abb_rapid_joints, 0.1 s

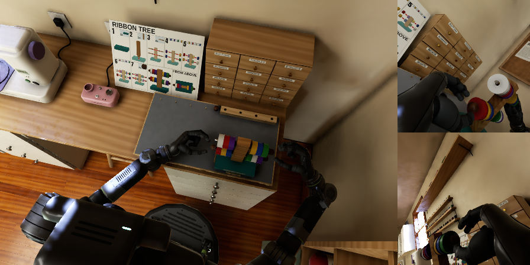R joints 21 25 9 62 138 -88 -43, 461 -273 208, -10 99 3, 69 5 72, 30, tips 15 25 124, 24 69 125, 6 69 125, -10 40 66, -21 39 60. L joints 0 15 -25 99 124 -21 -32, 422 -14 128, 14 -99 -1, -95 -13 -27, 30, tips 15 -24 124, 24 -69 126, 7 -69 126, -10 -40 63, -22 -39 57. Torso joints 319. Base. Camera 100 -119 1059, 36 15 -92, 38 -93 0
T_ROB_R: MoveAbsJ [21.5,25.3,8.7,62.0,137.7,-88.3,-42.6], vmax, fine, tool0;
T_ROB_R: g_MoveTo 29.5;
T_ROB_R: Set_thumb [15.1,24.8,124.0];
T_ROB_R: Set_index [24.1,69.2,125.4];
T_ROB_R: Set_middle [6.1,69.4,125.1];
T_ROB_R: Set_ring [-9.9,40.1,65.7];
T_ROB_R: Set_little [-21.5,39.0,59.8];
T_ROB_L: MoveAbsJ [-0.1,15.0,-25.3,99.4,124.0,-20.5,-32.2], vmax, fine, tool0;
T_ROB_L: g_MoveTo 29.8;
T_ROB_L: Set_thumb [15.2,-24.5,124.2];
T_ROB_L: Set_index [24.1,-69.4,125.6];
T_ROB_L: Set_middle [6.7,-69.2,125.6];
T_ROB_L: Set_ring [-9.9,-40.4,63.3];
T_ROB_L: Set_little [-21.8,-38.9,57.2];
Set_torso [319.0];
Set_base [0.0,0.0,0.0];

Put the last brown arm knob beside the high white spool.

T_ROB_R: MoveAbsJ [21.5,25.3,8.7,61.9,137.6,-88.3,-42.6], vmax, fine, tool0;
T_ROB_R: g_MoveTo 30.0;
T_ROB_R: Set_thumb [15.3,24.8,124.0];
T_ROB_R: Set_index [24.1,69.3,125.4];
T_ROB_R: Set_middle [6.0,69.1,125.1];
T_ROB_R: Set_ring [-10.0,40.2,65.5];
T_ROB_R: Set_little [-21.1,39.1,59.3];
T_ROB_L: MoveAbsJ [7.8,27.1,-32.0,99.8,122.3,-19.7,-20.7], vmax, fine, tool0;
T_ROB_L: g_MoveTo 29.3;
T_ROB_L: Set_thumb [15.0,-24.6,124.2];
T_ROB_L: Set_index [24.1,-69.0,125.7];
T_ROB_L: Set_middle [6.6,-69.0,125.7];
T_ROB_L: Set_ring [-9.9,-40.4,65.3];
T_ROB_L: Set_little [-21.2,-38.9,58.4];
